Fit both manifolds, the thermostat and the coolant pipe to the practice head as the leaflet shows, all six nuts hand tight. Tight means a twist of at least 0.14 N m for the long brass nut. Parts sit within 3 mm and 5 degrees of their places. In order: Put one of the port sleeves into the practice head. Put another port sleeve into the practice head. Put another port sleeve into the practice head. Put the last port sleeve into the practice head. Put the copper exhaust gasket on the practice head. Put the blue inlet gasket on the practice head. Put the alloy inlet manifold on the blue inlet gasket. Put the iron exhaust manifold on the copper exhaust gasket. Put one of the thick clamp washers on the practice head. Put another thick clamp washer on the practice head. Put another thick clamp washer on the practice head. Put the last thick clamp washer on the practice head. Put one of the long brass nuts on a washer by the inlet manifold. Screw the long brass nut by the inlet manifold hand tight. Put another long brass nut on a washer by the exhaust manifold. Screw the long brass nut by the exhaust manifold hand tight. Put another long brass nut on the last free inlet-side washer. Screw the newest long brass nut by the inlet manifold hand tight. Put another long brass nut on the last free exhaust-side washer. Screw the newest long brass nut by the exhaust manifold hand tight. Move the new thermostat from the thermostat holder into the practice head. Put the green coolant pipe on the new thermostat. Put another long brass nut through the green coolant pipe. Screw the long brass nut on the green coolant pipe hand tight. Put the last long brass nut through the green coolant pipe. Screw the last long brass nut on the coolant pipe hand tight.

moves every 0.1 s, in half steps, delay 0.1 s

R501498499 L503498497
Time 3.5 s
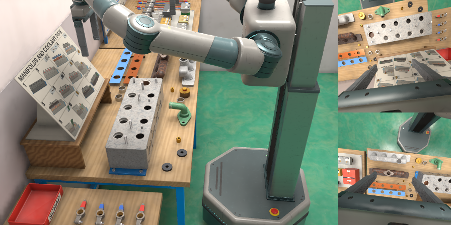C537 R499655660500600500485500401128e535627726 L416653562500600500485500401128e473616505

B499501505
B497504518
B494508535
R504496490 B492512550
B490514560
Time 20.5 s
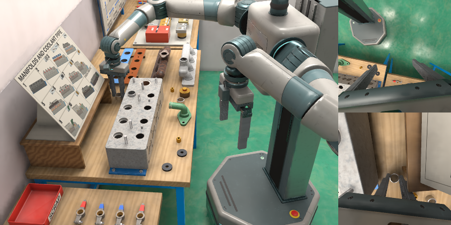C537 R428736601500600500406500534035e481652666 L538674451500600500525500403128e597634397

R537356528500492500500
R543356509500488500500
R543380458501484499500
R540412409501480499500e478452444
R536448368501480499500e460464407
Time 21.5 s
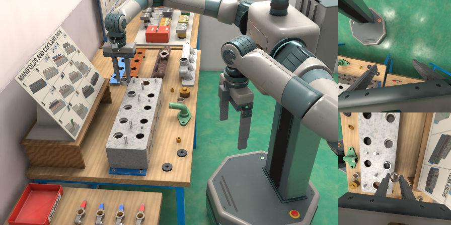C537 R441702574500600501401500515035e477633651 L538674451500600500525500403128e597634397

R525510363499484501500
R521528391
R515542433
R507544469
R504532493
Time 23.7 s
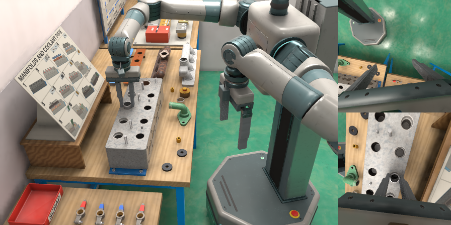C537 R446713546500600500400500505035e472639627 L538674451500600500525500403128e597634397

hold
hold
R503500503
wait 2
R502500504500500500515
hold
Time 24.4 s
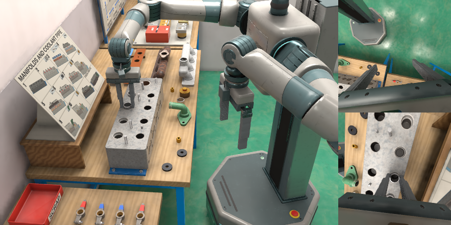C537 R446714546500600500400500505036e472640627 L538674451500600500525500403128e597634397

hold
R501498501
R501480501
R502448504
R497416524500498500500
R491396557500494500500
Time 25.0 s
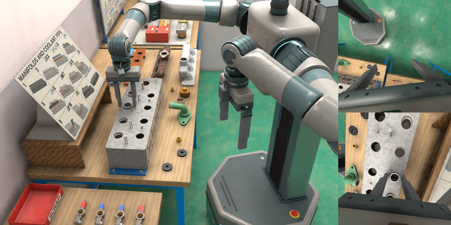C537 R446712546500600500400500505050e472639627 L538674451500600500525500403128e597634397

R487410597500492500500
R479446633500490500500e522474609
R476484654499488499500
R474510665500486497500
R469520667501486499510
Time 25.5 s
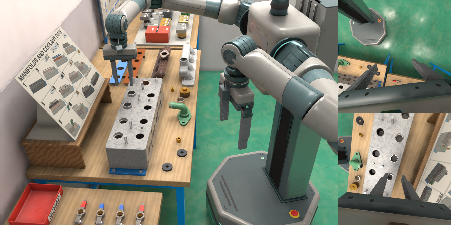C537 R443698565499600500400499499050e476631645 L538674451500600500525500403128e597634397

R464524664501486499500
R452526659501486499500
R435526654500486500500e533522579
R419526645501488501500
R403526636501488501500
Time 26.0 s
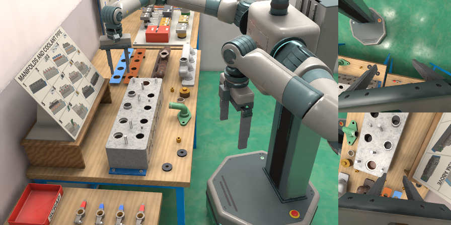C537 R433703598500600499401500489060e483636668 L538674451500600500525500403128e598634397

R391526625501486501500
R379526617501486501500
R377528605501488501500
R381536595501488501500
R397552580501490501500
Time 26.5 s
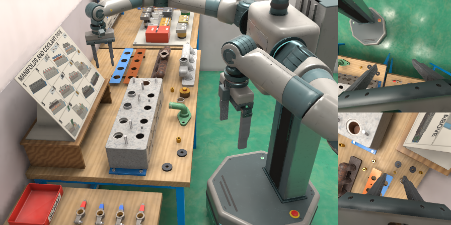C537 R411708624501600499402501480060e483641669 L538674451500600500525500403128e597634397

R427584556
R459606533502496504500
R481602515
R493576507
R499544501
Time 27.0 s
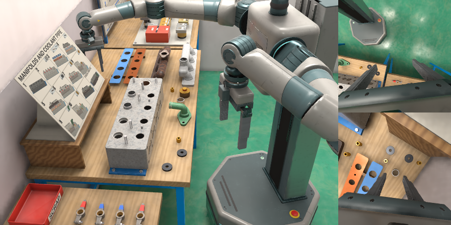C537 R396725635501600499403501475060e478651658 L538674451500600500525500403128e597634397

hold
hold
hold
hold
hold
hold
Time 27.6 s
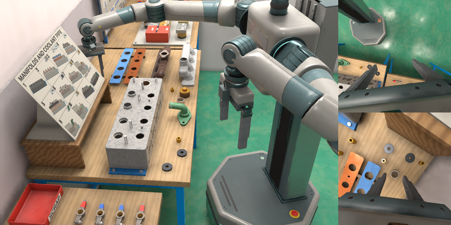C537 R396731635500600500403500475060e478654657 L538674451500600500525500403128e597634397

R503498500
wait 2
R503522500
R501546499
R501554499
R501546499
R503526500
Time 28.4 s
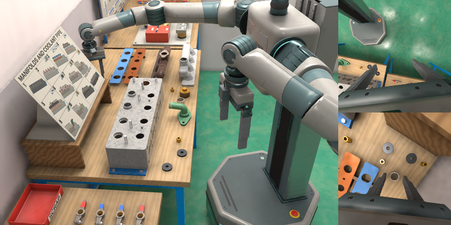C537 R396737635500600500403500475060e478657656 L538674451500600500525500403128e597634397

hold
R503502503
hold
R503500503500500500460
R503498500500500500460
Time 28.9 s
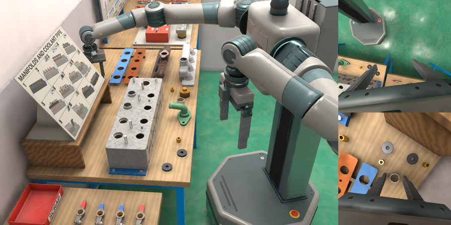C537 R396740635500600500403500475057e478659656 L538674451500600500525500403128e597634397

R503498500500500500460
R503498500500500500490
R503498500500500500490
R501498501500500500490
hold
hold
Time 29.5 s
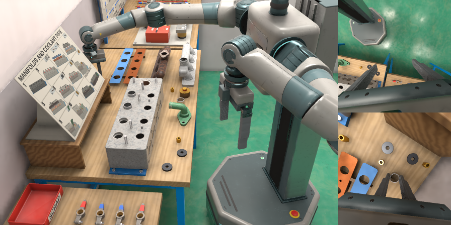C537 R396740635500600500403500475035e478659655 L538674451500600500525500403128e597634397

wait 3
R506464500
R510426495
R526384483500496500500
R547364467500492500500
R573366447500486500500e524422554
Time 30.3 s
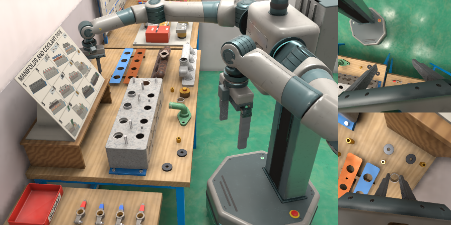C537 R397731634500600500403500475035e478654659 L538674451500600500525500403128e597634397

R594380429499484499500
R611398414500482497500
R614412401500482497500
R611426387500480497500
R600438372500480497500
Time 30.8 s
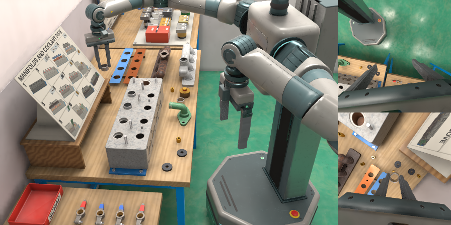C537 R414707620499600501407499464035e484640670 L538674451500600500525500403128e597634397

R585456356497480497500
R572472344500482497500e470478424
R556486335499482499500e461482400
R545496330499482499500
R538502328499482499500
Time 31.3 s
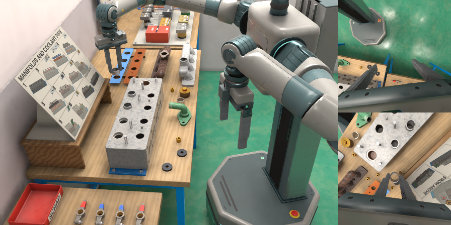C537 R431699590500600501412500452035e480634660 L538674451500600500525500403128e597634397

R535506329499482499500
R533506330499482501500
R533506330499480501500
R532506331499482501500
R532510334499486501500
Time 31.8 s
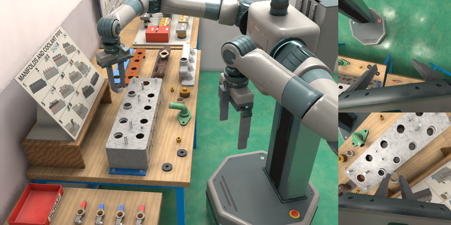C537 R438700555500600501419501441035e473634632 L538674451500600500525500403128e597634397

R529522350499490501500
R525536374e509518381
R518546419
R510548460
R504536490
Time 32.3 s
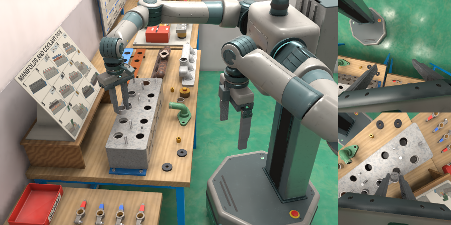C537 R443705525500600501424501435035e474637605 L538674450500600500525500403128e597634397

hold
hold
hold
hold
hold
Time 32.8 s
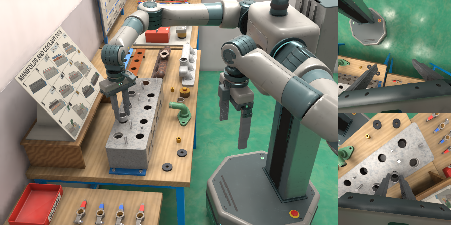C537 R444710524500600500424500435035e474639604 L538674451500600500525500403128e597634397

R500500503
R500502503
R501506501
R501508501
R503510503
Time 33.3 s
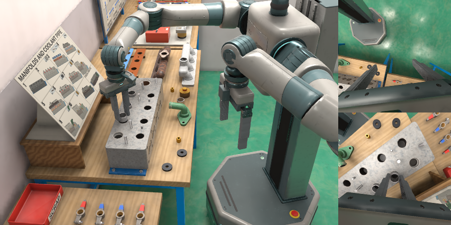C537 R444711524500600500424500435035e474640604 L538674451500600500525500403128e597634397

R503510503
R503512503
R501512501
R501512501
R503508503
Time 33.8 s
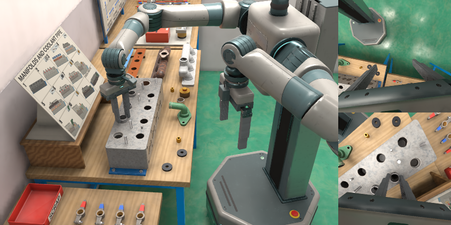C537 R443714524500600500424500435035e473641604 L538674451500600500525500403128e597634397

hold
hold
hold
R501500501500500500516
hold
hold
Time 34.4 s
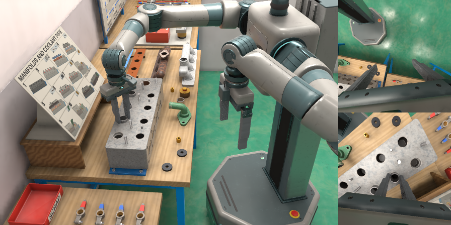C537 R444714524500600500424500435037e473642604 L538674451500600500525500403128e597634397

hold
R503480506
R506448508
R524426527500502500500
R555426558500504500500
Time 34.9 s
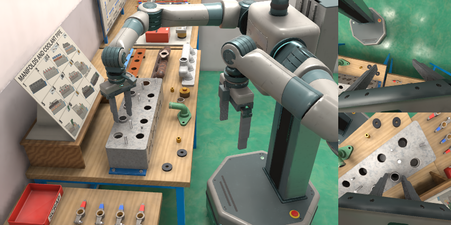C537 R444710524500600500424500436051e473640604 L538674451500600500525500403128e597634397

R583448592500506500500
R603480616499506499500
R613502628500508497510
R619516630500508497500
R621520632501508499500
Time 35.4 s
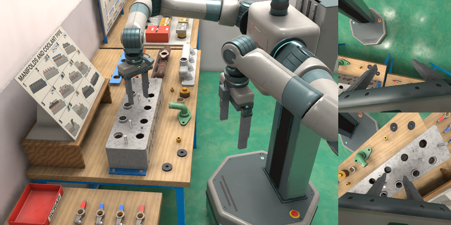C537 R461704544499600499421499439061e473634626 L538674451500600500525500403128e597634397

R622522633501508499500e523500626
R622522633501510496500
R622522633501510496500
R621526632501510496500
R618534629501508499500
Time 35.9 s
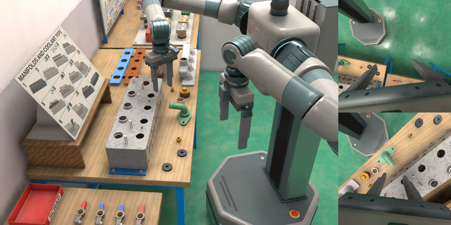C537 R485708570499600499417499444061e478634652 L538674451500600500525500403128e597634397

R601560609501506499500
R571594576500506497500e522562558
R542610543501504496500
R519600520
R509570508
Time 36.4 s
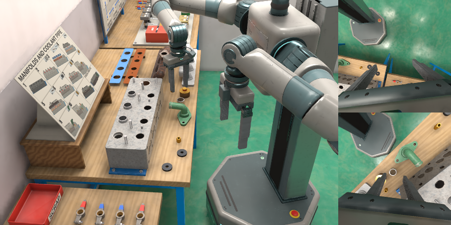C537 R501724587500600500415500448061e483643669 L538674451500600500525500403128e597634397

hold
hold
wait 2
R501500501
hold
hold
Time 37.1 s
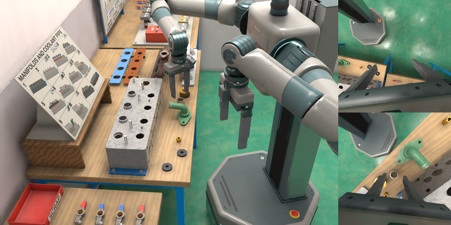C537 R502730588500600500415500448061e483650670 L538674451500600500525500403128e597634397

hold
R503524503
R504548504
R504556504
R504546504
R503528503
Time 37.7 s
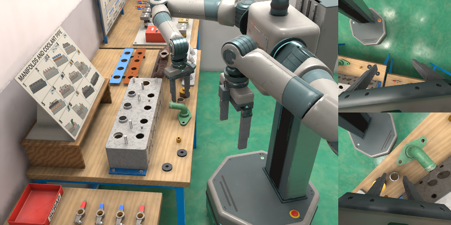C537 R502737588501600500415501448061e483654670 L538674451500600500525500403128e597634397

hold
hold
hold
hold
R501498501500500500460
R501498501500500500460
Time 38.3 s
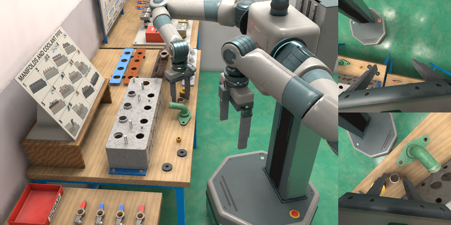C537 R502740588500600500415500448061e483657670 L538674451500600500525500403128e597634397

R501498501499500501460
R501498501499500501490
R501498501500500500490
R503498503500500500490
hold
hold
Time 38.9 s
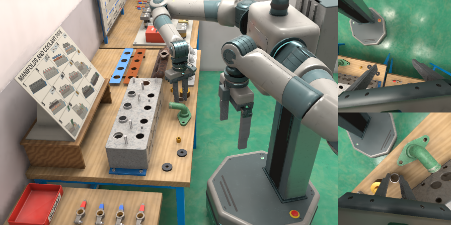C537 R502740588500600500415500448035e483657670 L538674451500600500525500403128e597634397

R501500501
hold
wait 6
R499464501e499466499
R497426497500498500500
R490382488500492500500
